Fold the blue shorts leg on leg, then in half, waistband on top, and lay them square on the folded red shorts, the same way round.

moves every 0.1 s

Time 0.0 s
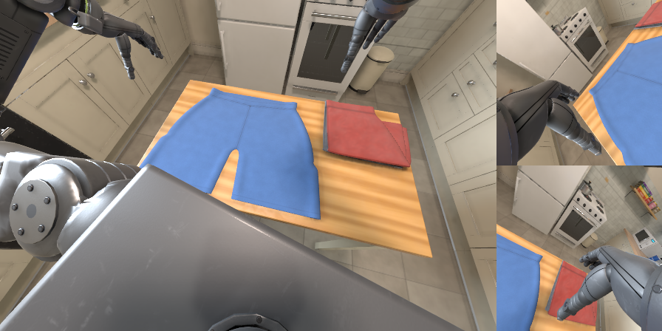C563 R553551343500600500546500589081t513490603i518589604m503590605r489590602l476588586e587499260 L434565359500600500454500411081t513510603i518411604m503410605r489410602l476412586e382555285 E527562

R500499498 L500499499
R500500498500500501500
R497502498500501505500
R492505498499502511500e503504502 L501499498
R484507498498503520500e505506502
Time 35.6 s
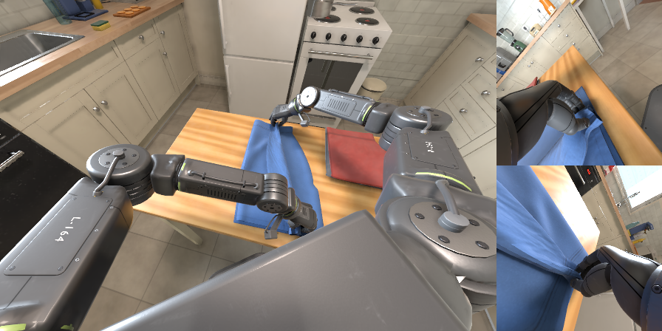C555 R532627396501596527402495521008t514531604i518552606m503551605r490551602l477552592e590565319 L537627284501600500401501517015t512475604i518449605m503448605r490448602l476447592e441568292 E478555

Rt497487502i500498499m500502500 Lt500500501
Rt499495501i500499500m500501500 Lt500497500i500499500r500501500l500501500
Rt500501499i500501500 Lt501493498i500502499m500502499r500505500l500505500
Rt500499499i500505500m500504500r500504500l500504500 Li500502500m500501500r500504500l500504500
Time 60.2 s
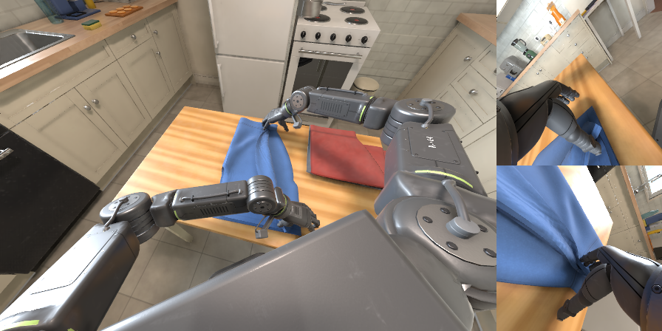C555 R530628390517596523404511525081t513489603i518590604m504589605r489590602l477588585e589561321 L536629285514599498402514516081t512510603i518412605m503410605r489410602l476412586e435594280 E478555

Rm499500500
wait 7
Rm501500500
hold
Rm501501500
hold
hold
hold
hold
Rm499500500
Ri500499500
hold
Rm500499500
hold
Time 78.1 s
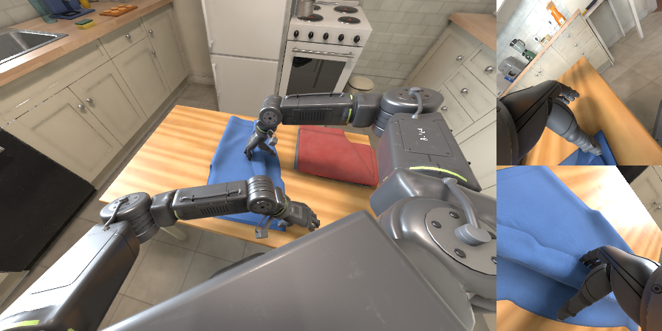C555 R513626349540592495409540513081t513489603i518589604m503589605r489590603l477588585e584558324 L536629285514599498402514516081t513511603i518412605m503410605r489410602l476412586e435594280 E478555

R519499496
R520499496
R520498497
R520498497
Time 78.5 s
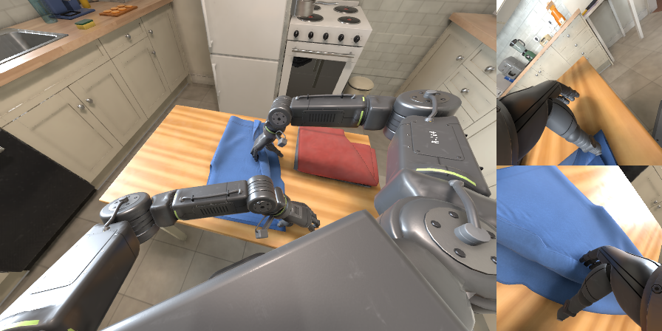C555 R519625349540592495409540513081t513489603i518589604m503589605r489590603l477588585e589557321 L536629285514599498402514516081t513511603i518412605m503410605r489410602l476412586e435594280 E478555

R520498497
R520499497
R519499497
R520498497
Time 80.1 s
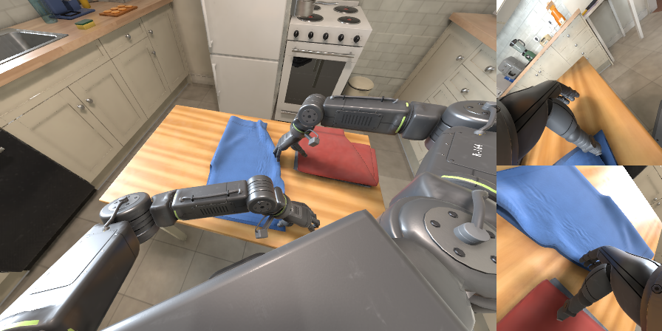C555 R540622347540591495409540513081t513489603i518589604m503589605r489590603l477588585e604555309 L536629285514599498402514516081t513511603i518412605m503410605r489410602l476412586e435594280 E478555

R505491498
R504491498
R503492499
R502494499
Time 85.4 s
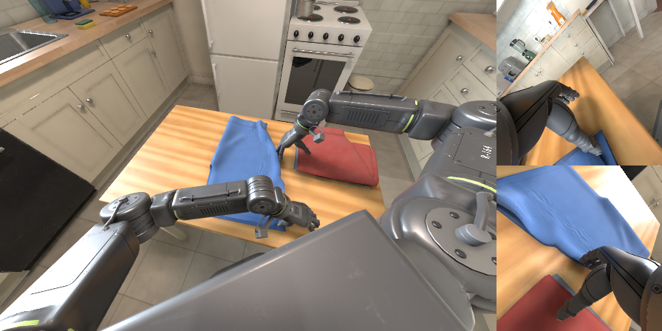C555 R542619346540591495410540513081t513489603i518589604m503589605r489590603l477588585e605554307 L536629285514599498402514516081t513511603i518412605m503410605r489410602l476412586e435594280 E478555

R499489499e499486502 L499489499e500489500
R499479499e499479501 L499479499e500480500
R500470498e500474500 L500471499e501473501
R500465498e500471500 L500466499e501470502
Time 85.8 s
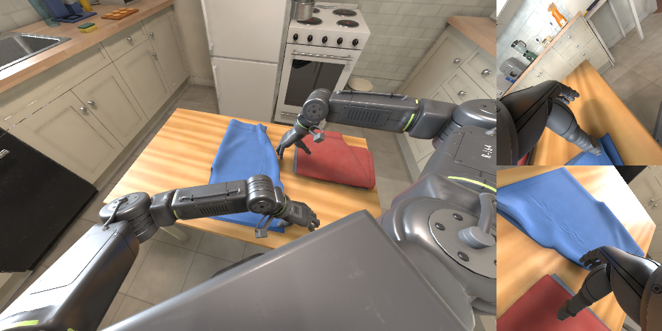C555 R542618346540591495410541513081t513489603i518589604m503589605r489590603l477588585e605555307 L536628285514599498402514516081t512511603i518412605m503410605r489410602l476412586e435595280 E478555

R500467499e500471500 L500467499e501471502
R499470499e499473501 L500470499e500473501
R499474499e499475501 L499474499e500474500
R499474499e499475501 L499474499e500474500
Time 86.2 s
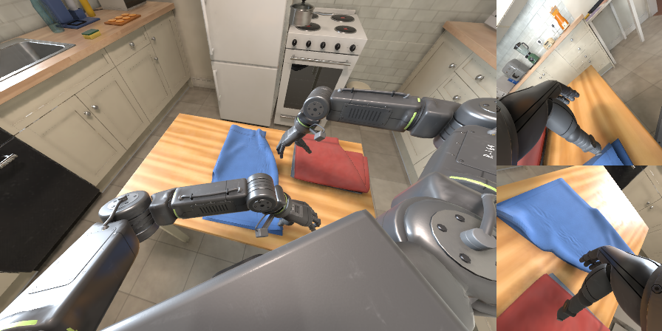C555 R542617346540591495410540513081t513489603i518589604m503589605r489590603l477588585e605554307 L536627285514599498402514516081t512511603i518412605m503410605r489410602l476412586e435594280 E478555

R500474498e499475501 L499475498e500474500
R500474498e499474501 L500474498e501474500
R500478498e499475502 L500478498e501476498
R499485499e498481502 L500485499e501482498
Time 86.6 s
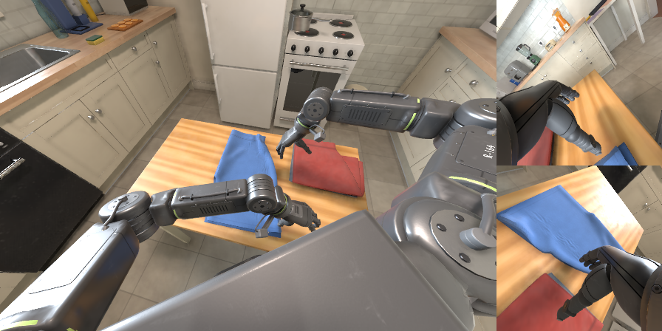C555 R542618346540591495410541513081t513489603i518589604m503589605r489590603l477588585e605554307 L536628285514599498402514516081t512511603i518412605m503410605r489410602l476412586e435594280 E478555

R499493499
L499498499
hold
hold
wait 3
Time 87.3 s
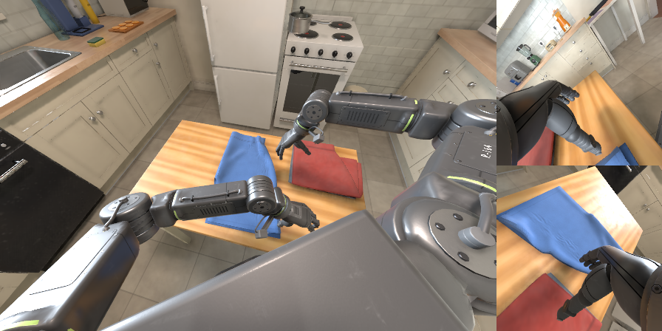C555 R542619346540591495410540513081t513489603i518589604m503589605r489590603l477588585e605554307 L536629285514599498402514516081t512511603i518412605m503410605r489410602l476412586e435594280 E478555

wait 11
B500499497
B499498488
B498495475
B497492462
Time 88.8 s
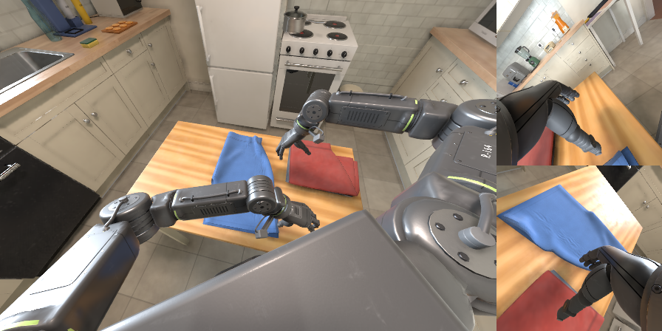C555 R542619346540591495410541513081t513489603i518589604m503589605r489590603l477588585e606553307 L536629285514599498402514516081t512511603i518412605m503410605r489410602l476412586e435594280 E478555

R502499498500500500500 B496490450
B495488440
B495487432
B494486426
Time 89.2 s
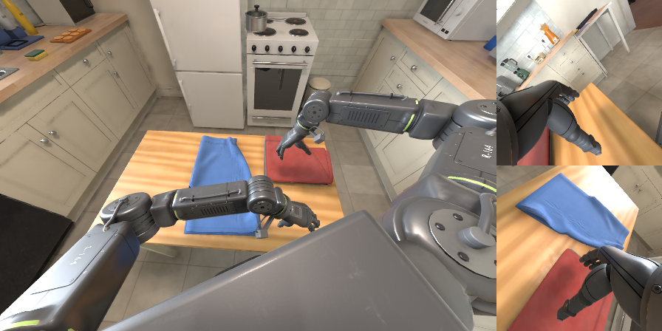C555 R542619346540591495410541513081t513489603i518589604m503589605r489590603l477588585e605553307 L536629285514599498402514516081t512511603i518412605m503410605r489410602l476412586e435594280 E478555

B494485423
B493484422
B494485423
R499499499 B494486426
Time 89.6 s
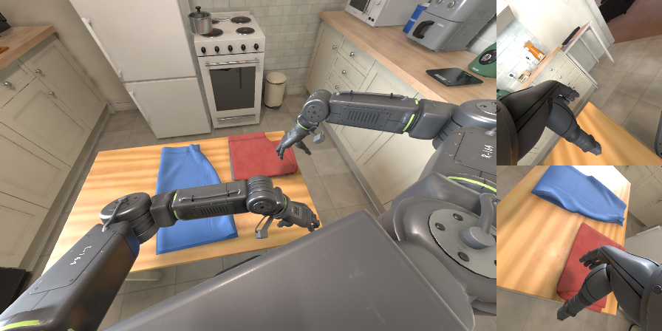C555 R542619346540591495410541513081t513489603i518589604m503589605r489590603l477588585e605553307 L536629285514599498402514516081t512511603i518412605m503410605r489410602l476412586e434594279 E478555

B494487432
B495488441
B496491452
B497493463
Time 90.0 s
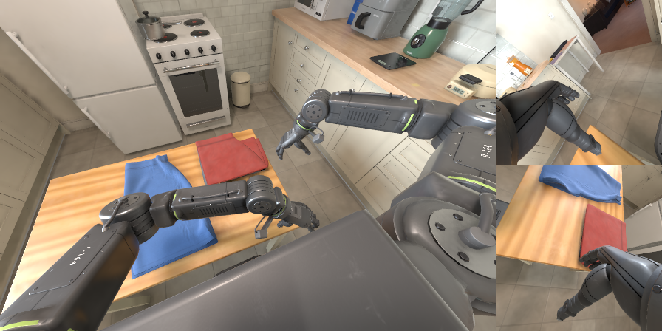C555 R541619346540591495409540513081t513489603i518589604m503589605r489590603l477588585e604554307 L536629285514599498402514516081t512511603i518412605m503410605r489410602l476412586e434594280 E478555

B498495476
B500498489
hold
hold
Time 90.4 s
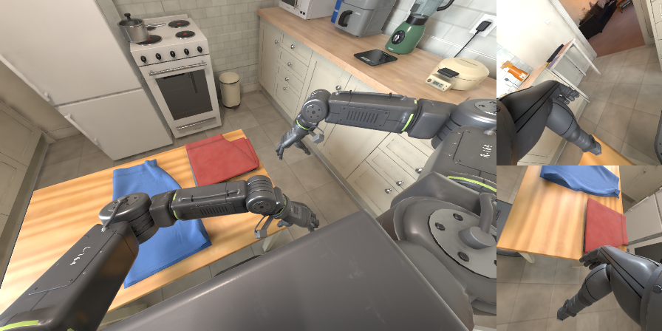C555 R541619346540591495410540513081t513489603i518589604m503589605r489590603l477588585e604554308 L535629285514599498402514516081t512511603i518412605m503410605r489410602l476412586e434594280 E478555

hold
hold
hold
hold
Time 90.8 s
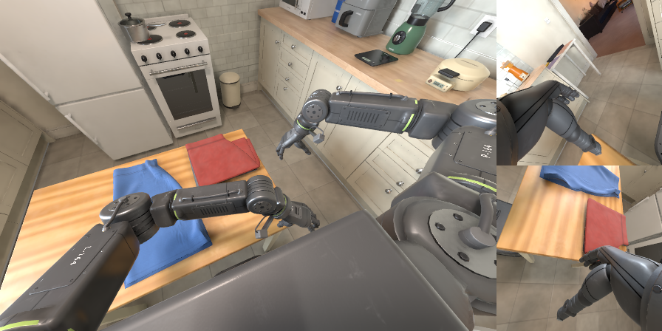C555 R542619346540591495410541513081t513489603i518589604m503589605r489590603l477588585e605553307 L536629285514599498402514516081t512511603i518412605m503410605r489410602l476412586e435594280 E478555

hold
hold
hold
hold
E510499
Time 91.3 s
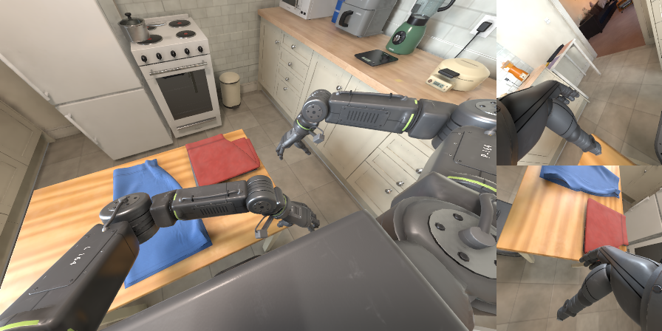C555 R542619346540591495410541513081t513489603i518589604m503589605r489590603l477588585e605554307 L536629285514599498402514516081t512511603i518412605m503410605r489410602l476412586e435594280 E478555

E535496
E566492
E589490
E591490
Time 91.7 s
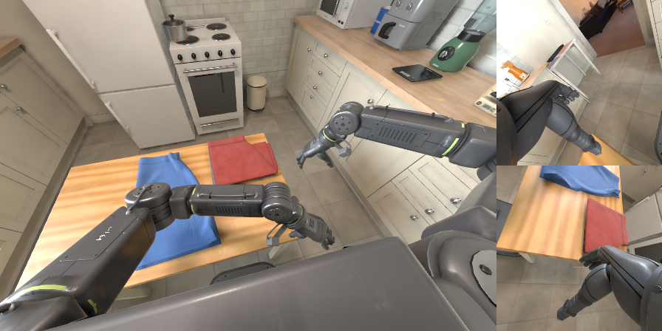C554 R564620335538591486414541532081t513489603i518589604m503589605r489590603l477588585e618554283 L546629276513599495408514536081t512511603i518412605m503410605r489410602l476412586e446594292 E490554

E569492
hold
hold
hold
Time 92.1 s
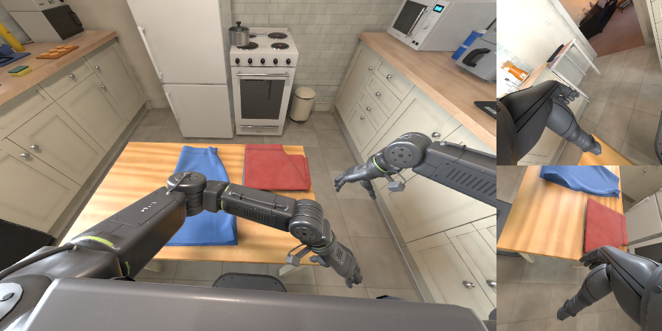C552 R586620317534591478424541551081t513489603i518589604m503589605r489590603l477588585e626554254 L554630264511599492418514556081t512511603i518412605m503410605r489410602l476412586e461595303 E504552

hold
hold
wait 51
R496499503501501500500 L494499504500497500500
R494499507501503501500 L488498510500494500500
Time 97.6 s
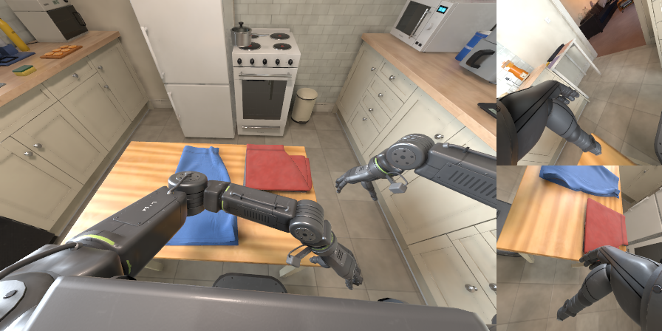C552 R586620317534591478425540552081t513489603i518589604m503589605r489590603l477588585e626554254 L554630264511599492418514556081t512511603i518412605m503410605r489410602l476412586e461595303 E504552

R491499511502504502500 L483497515500492500500
R489499513502505502500 L480496518500491500500
R487499515502506502500 L478496519500490501500
R486499515502506502500 L476497520501489501500
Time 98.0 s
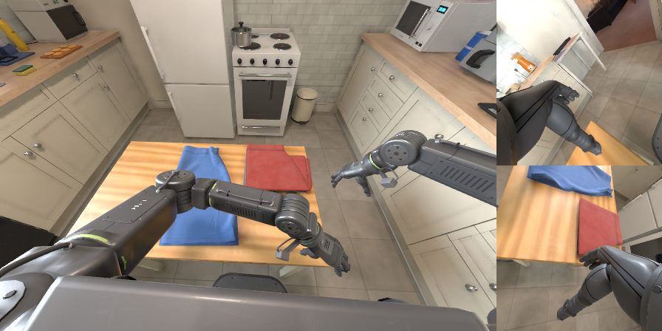C552 R583620321530593477427538557081t513489603i518589604m503589605r489590603l477588585e626555257 L548629270512599493413514547081t512511603i518412605m503410605r489410602l476412586e453595304 E504552

R485500516503507502500 L474497521501488501500
R484500516503507502500 L473497523500487500500
R482500517503507503500 L471496524500486500500
R481500517503507503500 L469497525500486501500
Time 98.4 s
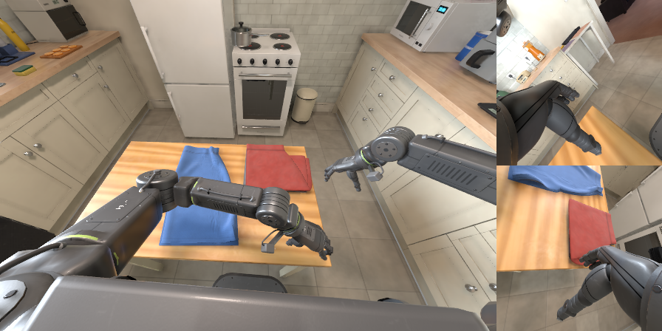C552 R578620327526594478431534563081t513489603i518589604m503589605r489590603l477588585e624556262 L539628278512599495407513533081t512511603i518412605m503410605r489410602l476412586e442595304 E504552

R480500517503508503500 L467497526500485501500
R478500518504508503500 L466497527500485501500
R476500517504509503500 L464498528501484501500
R474500517504509504500 L462498528501483501500
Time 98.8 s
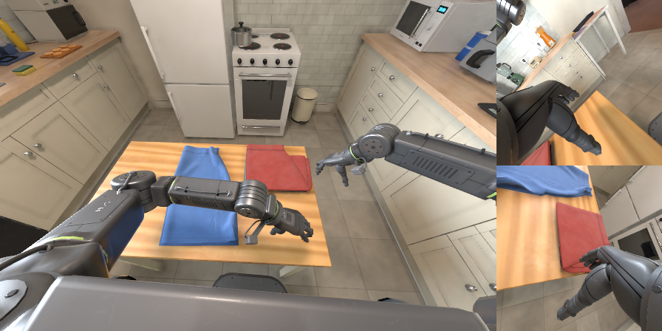C552 R571621333521596479436529571081t513489603i518589604m503589605r489590603l477588585e621557267 L528627287512599498402512517081t512511603i518412605m503410605r489410602l476412586e429593302 E504552

R472500516504509504500 L461498528501483501500
R470501515504509504500 L459498529500482501500
R468501514504510504500e488503520 L458499529500482501500
R467501513504510504500e487501521 L456499530500481501500
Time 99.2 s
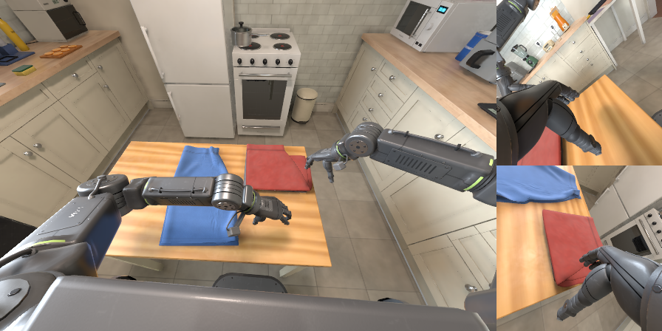C552 R561621338514597481443524578081t513489603i518589604m503589605r489590603l477588585e618558273 L515627297511599500401511496081t512511603i518412605m503410605r489410602l476412586e415591298 E504552

R464501512504510503500 L454499530500481501500
R461502510504510502500 L451500530500479502500
R458502509504510502500 L449500531500479502500
R455503508504510502500 L446501532500478502500
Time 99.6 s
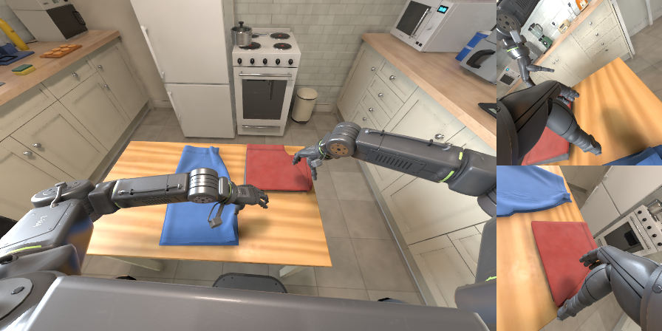C552 R549622342510598484452519585081t513489603i518589604m503589605r489590603l477588585e613559281 L500626307510600502404510474081t512511603i518412605m503410605r489410602l476412586e401587290 E504552

R452504508505510502500 L444502533499478502500
R450505508505510501500 L443503533499477502500e464477472
R448505508505510501500 L442503534499477502500
R447505507504510502500 L441503533499477502500
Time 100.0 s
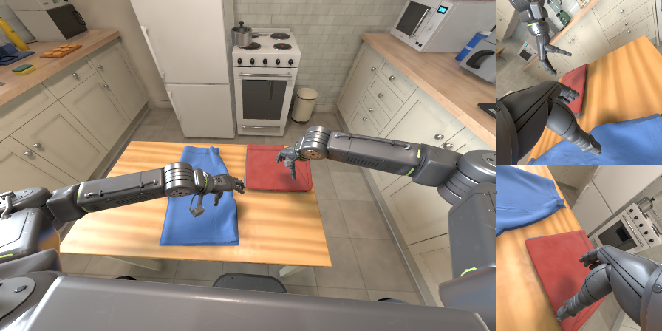C552 R533624345507599487462514591081t513489603i518589604m503589605r489590603l477588585e604562290 L481628318507600503414508450081t512511603i518412605m503410605r489410602l476412586e389580281 E504552

R446506506504510502500 L442503532499478502500
R446507505504510502500e459514526 L443504531500478502500
R448508504505510502500e458512524 L445504529500478502500
R450508503505510502500 L447505527500478501500
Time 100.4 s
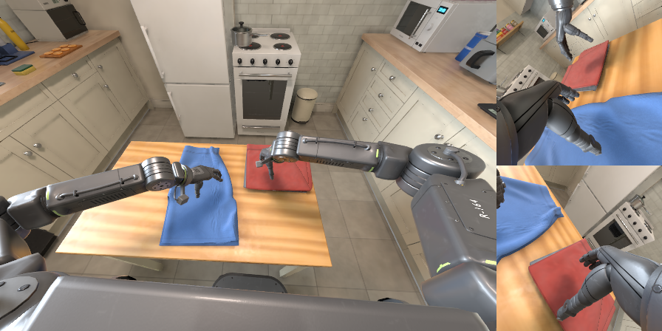C552 R515626347504600491472510596081t513489603i518589604m503589605r489590603l477588585e592567298 L463629329505600503429506430081t512511603i518412605m503410605r489410602l476412586e382574273 E504552

R453508502504510501500 L450505524499478501500
R455508502504510501500 L454505522499478502500
R458508501504509502500 L458505518499479502500
R462509500504509502500e461511510 L462505515500480502500
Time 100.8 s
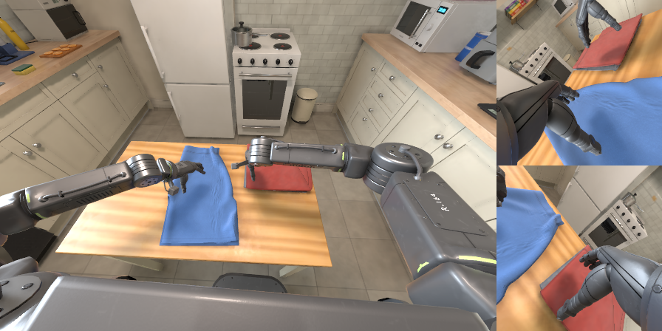C552 R501629348501600495483505598081t513489603i518589604m503589605r489590603l477588585e578571304 L448631336503600503448504415081t512511603i518412605m503410605r489410602l476412586e379570268 E504552

R465509499503507501500e463504509 L467506513500482501500
R468509499503506501500e464498509 L469506511500483501500
R470510498503505501500e466500507 L472508509499484501500
R473511498502504500500 L474509509500485501500
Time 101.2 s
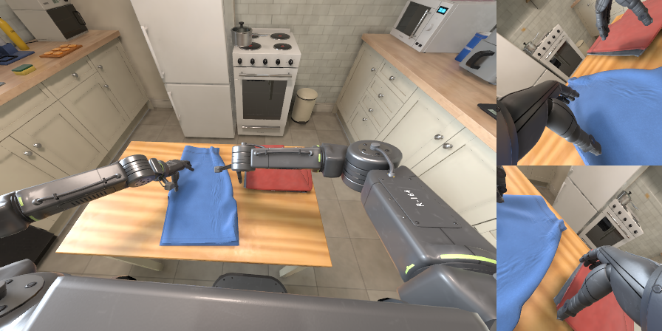C552 R490633348500600498490502599081t513489603i518589604m503589605r489590603l477588585e566572307 L437634340502600502465503406081t512511603i518412605m503410605r489410602l476412586e378569265 E504552

R475512497502504500500 L477510508500486501500
R476512496502504500500 L479511507500487501500
R478512495502504500500 L480511506499487500500
R479512495502503500500 L482511505499488500500
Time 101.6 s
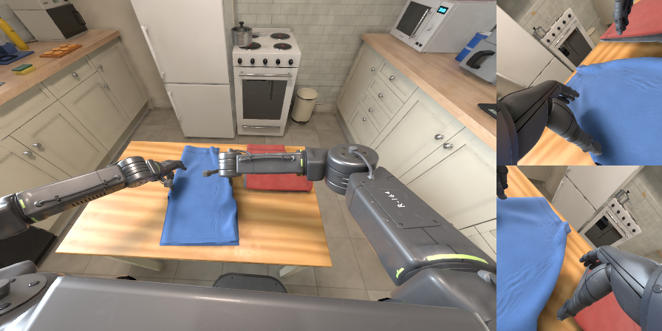C552 R483636347501600499494501600081t513489603i518589604m503589605r489590603l477588585e557575307 L431637342501600502478502403081t512511603i518412605m503410605r489410602l476412586e377570265 E504552

R481512495501503501500 L484511505500489500500
R482512495501503501500 L486511504500489501500
R484511495501503501500 L488511503500490501500
R486510495502503500500 L490510502500490501500
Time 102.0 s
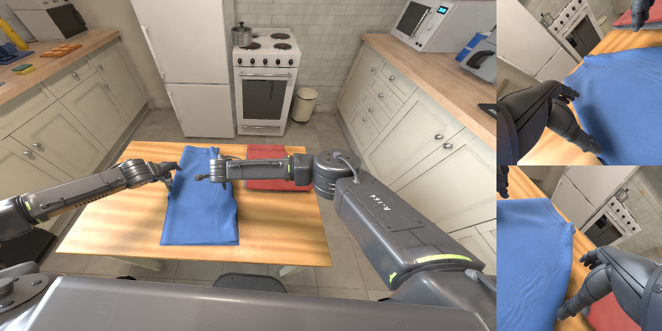C552 R476641346500600500497500600081t513489603i518589604m503589605r489590603l477588585e550578306 L425641344500600501491501400081t512511603i518412605m503410605r489410602l476412586e378571265 E504552

R488510495e484513493 L491509502500491500500
R489509495501502500500e486515492 L492508502500492500500
R493506496501502500500
L498503500
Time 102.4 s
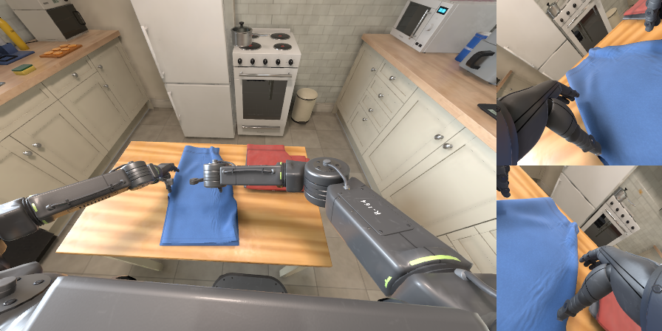C552 R472644345500600501500499600081t513489603i518589604m503589605r489590603l477588585e545583304 L423644345500600501500501400081t512511603i518412605m503410605r489410602l476412586e379573265 E504552

hold
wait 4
R502499499 L502499499
hold
hold
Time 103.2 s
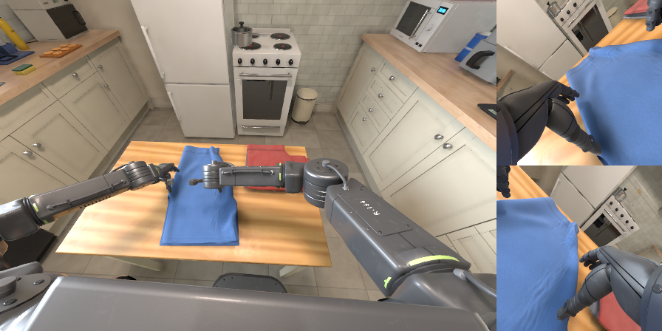C552 R472644345500600502500498600081t513489603i518589604m503589605r489590603l477588585e545583303 L423644345500600501500501400081t512511603i518412605m503410605r489410602l476412586e379573265 E504552

hold
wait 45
R501502499t500501500m500499500r500499500l500500501 L501502499t500499501i499500500m500501500r500501500l500501500
R500506499t500503501i500498501m500497500r500497500e498508496 L502505498t500497501i500501500m500503500r500503500l500502501
R499510499l500498501e497513493 L503509498
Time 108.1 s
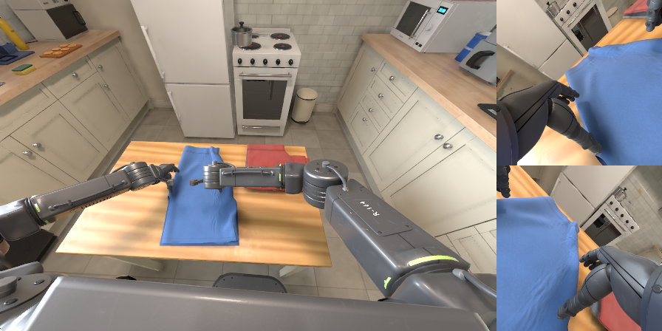C552 R472645345500600502500498600081t513491604i518588604m503588605r490588603l477588586e545584303 L423645345500600501500501400081t512509604i517413605m503412605r489412603l477414586e379574265 E504552

R499512498t500504501i500496501m500497500e496515492 L503511498t500498501i500502501
R499514498m500498500r500498500l500497502 L503513498t500497501i500503501r500502500l500502501
R498515498t500503500i500496500m500497500l500500501 L503514498t500489503i500507502m500503501r500503500l500503502
R498515498t500505501i500498501m500498500r500497500l500497502 L503515498t500497500i500503500m500504500l500501501
